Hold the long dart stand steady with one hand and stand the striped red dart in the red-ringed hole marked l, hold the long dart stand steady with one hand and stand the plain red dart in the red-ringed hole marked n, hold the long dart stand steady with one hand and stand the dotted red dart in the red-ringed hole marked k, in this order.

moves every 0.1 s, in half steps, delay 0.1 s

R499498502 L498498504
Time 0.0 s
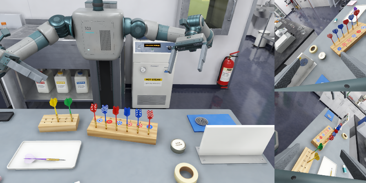C532 R410593419581558500530458414128e319608473 L554586433473559424424535554128e611585550

hold
L499502502
L500506500501496503500
L502514496504494505500e499506493
L501520494505492507500e496512486
L500528491507490508500e498516487
L497534489508488511500e494520481
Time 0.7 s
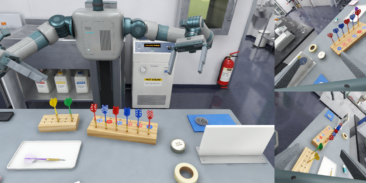C532 R410593419581558500530458414128e319608473 L555588433474560424421533553128e611587549

L493540487508486514500e494524478
L489544483510486515500e494528474
L486550481512484516500e490530465
L480552478512484516500e488532459
L473554474512482516500e487534454
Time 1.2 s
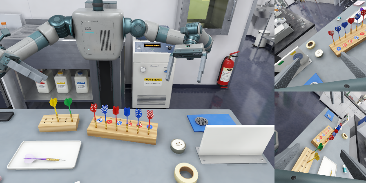C532 R410593419581558500530458414128e319608473 L554597429475562426414522547128e609592545

L465554472512482516500e483534445
L460552469513482514500e483532440
L454550468511484513500e478530436
L448548467511484513500e478526433
L443544466510486510500e477524430
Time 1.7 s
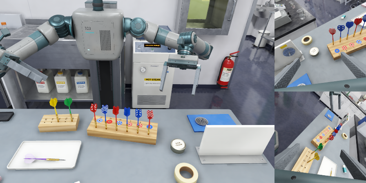C532 R410593419581558500530458414128e319608473 L547608423478566429407508536128e607598534

L440538467509486509500e474516426
L439534466508486507500e474510424
R498498504 L440528467506486506500e473504426
L441524470505488503500e475498429
L445518472504488502500e474492431
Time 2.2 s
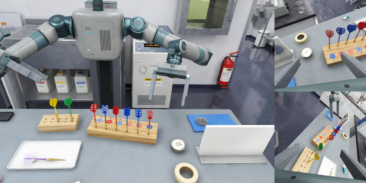C532 R410593419581558500530458414128e319608473 L535617415481570431404500527128e602601520

L448514474502490501500e476488436
L453510477502490501500e477486442
L459508480501492498500e479486447
L464504482501492498500e478484449
L469502485499494497500e482484458
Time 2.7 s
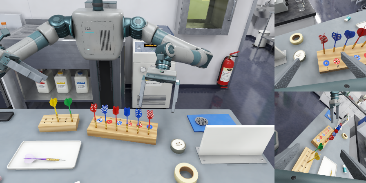C532 R410593419581558500530458414128e319608473 L525621409485571431402498519128e597599507

L476500489e484486466
L482500492498496499500e488490475
L489498496e493494484
L494498499
hold
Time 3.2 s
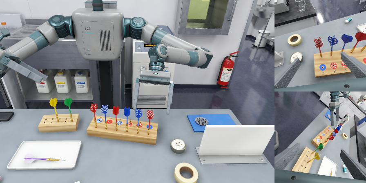C532 R410593419581558500530458414128e319608473 L520621406489571430401500516128e594596501

hold
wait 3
L500496504
hold
hold
hold
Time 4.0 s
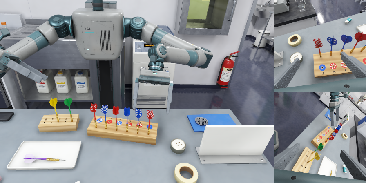C532 R410593419581558500530458414128e319608473 L520621407489571430401500515128e594596501

hold
R506502506501504498460 L498502499500500500460
R515506510503508495460 L498506499500500500460
R531516519507518492460 L498516495500500500460
R545524527510526490460 L498524492501500498460
R556530535514534487460 L497530489501500498460
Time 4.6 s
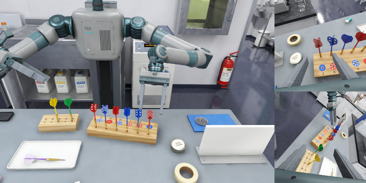C532 R413595421583556496523460412070e318610475 L520623406489571430401500515061e594596501

R564536537516536484460 L497530489500500500471
R566538538517538482460 L498522492
R567540537515538481484 L498516495
R566542534515538481500 L499508497
R565544531515538481500
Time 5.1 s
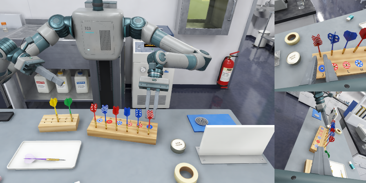C532 R426603428585548480495469405000e317620483 L519628404489571430401500515019e593599500

R565548527517538482500
R564550521516540484500
R562556516516540484500
R559558510516540484500
R555562503515540481500
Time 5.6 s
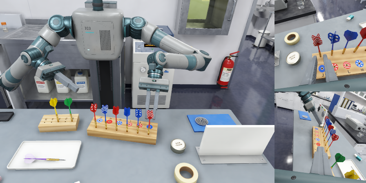C532 R439613432582542461465482408000e323635489 L519629403489571430401500515019e593600500

R550564496515540481500
R545564488514538483500
R541562484515534485500
R532552483510526490500
R521540487
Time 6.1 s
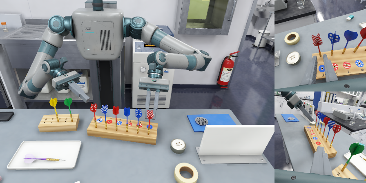C532 R450627430575538445441498419000e341654498 L519629403489571430401500515019e593600500

R511524492
hold
hold
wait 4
R496496503
hold
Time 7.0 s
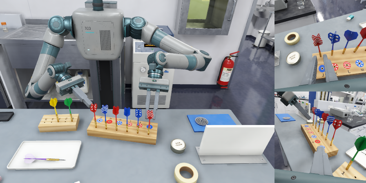C532 R452631429573537442438500422000e347660502 L519629403489571430401500515019e593600500

hold
hold
R507506495 L497504494
R517516486 L496512486
R529530477 L494526474
R534538471 L492536464
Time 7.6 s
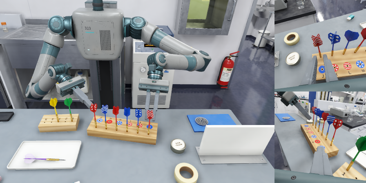C532 R453632427573537442438500422000e348660502 L519630402489571430401500515019e592600500

R532538474 L491538463
R524532481 L493532467
R515524490 L496524475
R507518495 L496518482
L497510489
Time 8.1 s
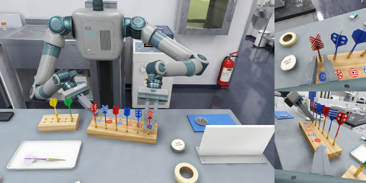C532 R459640423573537442438500422000e353662503 L518637395489571431401500515019e589604497

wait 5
L497498501
hold
hold
L497498501498500499481
hold
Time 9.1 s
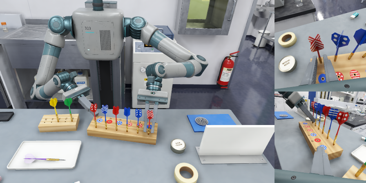C532 R459640422573536442438500422000e354663503 L518638394489571430401500515019e588605496

hold
hold
L499492502
L499480502
L499466502e500480488
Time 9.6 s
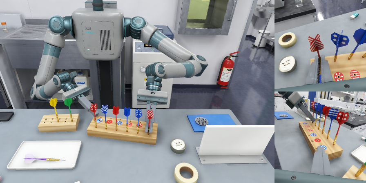C532 R459640422573536442438500422000e354663503 L518638394489570430401500515005e588606496

L497454501
L498450508
L498454520
L493466537
L483478552
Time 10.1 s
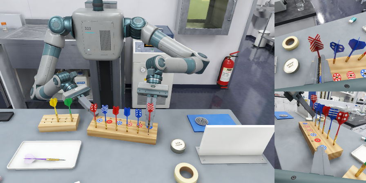C532 R459640422573536442438500422000e354663503 L518629395489570430401500515005e589601495

L457490561
L426496560
L405500553503500499500e455520450
L400504541e442522439
L416506529e448516446
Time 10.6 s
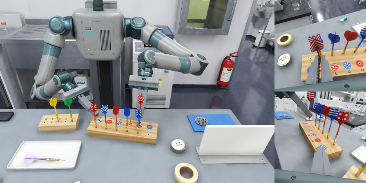C532 R460640422573536442438500422000e354663503 L506628406489571430401500515005e587603492

L442510518500500500500e462518465
L469510510
L487506507
hold
hold
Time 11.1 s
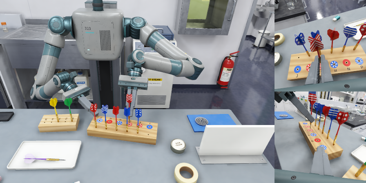C532 R459640422573536442438500422000e354663503 L497630409490571430401500515005e580606485

hold
L499502502
L499508502
L499512502
L499516502
L499522502
L499528502
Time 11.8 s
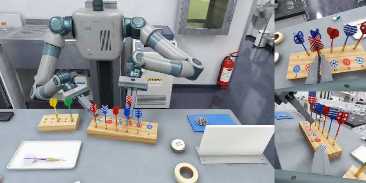C532 R459640422573536442438500422000e354663503 L497632409489571430401500515005e580607486

L499530502
L499526502
L499518502
L499512502
hold
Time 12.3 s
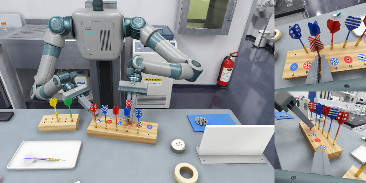C532 R459640422573536442438500422000e354663503 L497637409489571430401500515005e580610488

hold
hold
hold
L499500502500500500513
hold
hold
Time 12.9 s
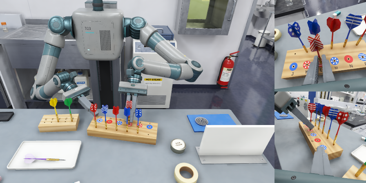C532 R459640422573536442438500422000e354663503 L497638409489571430401500515018e580611488

hold
L499496502
L500490512
L501480523
L499466538500498500500
L490454547500496500500
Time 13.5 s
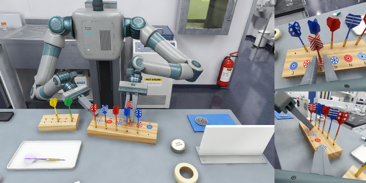C532 R459640422573536442438500422000e354663503 L497637410489571430401500515018e580610488

L473452537500492500500
L452460517500490500500
L439476487501486498500e422500425
L436494463501484498500
L448518442501484498500
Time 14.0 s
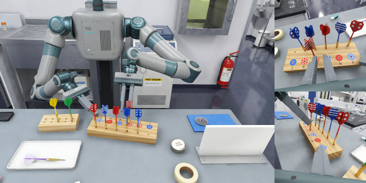C532 R459640422573536442438500422000e354663503 L491629416493571429400500510018e574609481

L464534432500486500500
L481540435
L491536445
L497528460
L499522472
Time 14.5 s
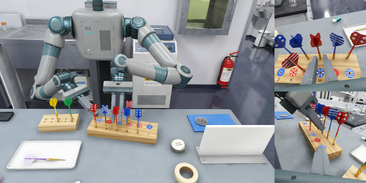C532 R459640422573536442438500422000e354663503 L484635403499571430400500501018e562612473

L500512484
hold
hold
hold
L500498500500500500481
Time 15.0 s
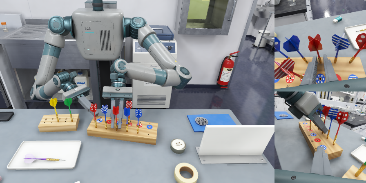C532 R459640422573536442438500422000e354663503 L484638399499571429400500501018e561614473

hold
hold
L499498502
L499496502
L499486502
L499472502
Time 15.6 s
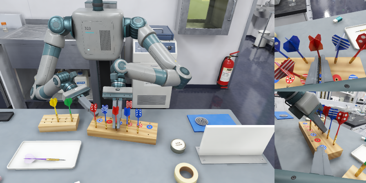C532 R459640422573536442438500422000e354663503 L484638399499571429400500501006e561613473

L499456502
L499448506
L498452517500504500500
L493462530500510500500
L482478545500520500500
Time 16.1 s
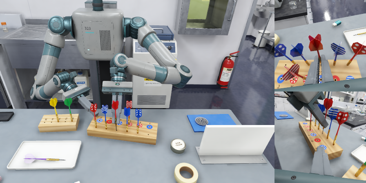C532 R459640422573536442438500422000e354663503 L484631399499571429400500502007e561610471

L468490553500530500500
L457498556500536500500e525494516
L453502552500538500500
L460508540500528500500
L471512527502518501500
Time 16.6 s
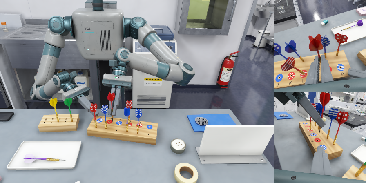C532 R459640422573536442438500422000e354663503 L478628409486571431402501521006e565608474

L485510515
L493506508
hold
hold
hold
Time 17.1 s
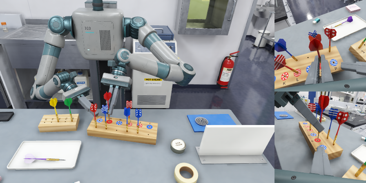C532 R459640422573536442438500422000e354663503 L474630412480571433404500529006e566609475

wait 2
L499500502
L499504502
L499510502
L499516502
L499522502
R499504502 L501528503
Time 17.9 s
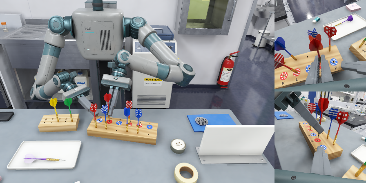C532 R459640422573536442438500422000e354663503 L474632412480571433404500529006e566610475

L501530503
L501526503
L499518502
L499512502
hold
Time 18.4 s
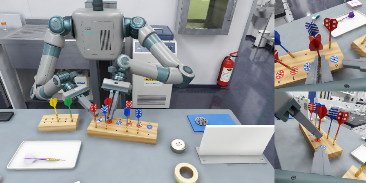C532 R459640422573536442438500422000e354663503 L474638413480571433404500529006e566614477

hold
hold
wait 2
L500498500498500499513
hold
L499500502
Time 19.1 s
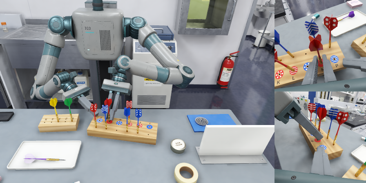C532 R459640422573536442438500422000e354663503 L474638412480571432404500529019e566614478

hold
L501494507
L504486518
L504472530500498500500
L501460544500494500500
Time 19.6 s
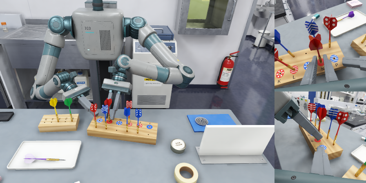C532 R459640422573536442438500422000e354663503 L474637414480571432404500529019e567614478

L488454542500488500500
L466456529500482500500e439480446
L446468502500476500500e413464427
L433482477500470500500e398448416
L437504452501468498500e407438424
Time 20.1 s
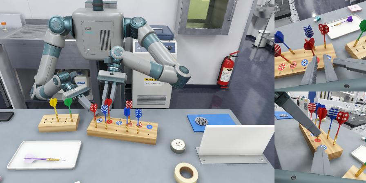C532 R459640422573536442438500422000e354663503 L469630419487570430402500518019e559611471

L453524435501470498500e428438440
L471536432500478500500e458444461
L487538440e479462479
L496532454e495482493
L500526466e500498500
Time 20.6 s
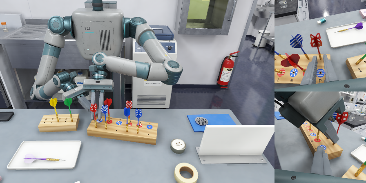C532 R459640422573536442438500422000e354663503 L461635406499571429400501501019e545599459

L502518476500500500500
hold
hold
hold
hold
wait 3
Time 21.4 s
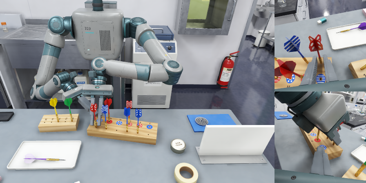C532 R459640422573536442438500422000e354663503 L462638402500571429400501501019e545599459

L502500501
hold
hold
L501498503500500500481
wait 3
L500492500
L500478500
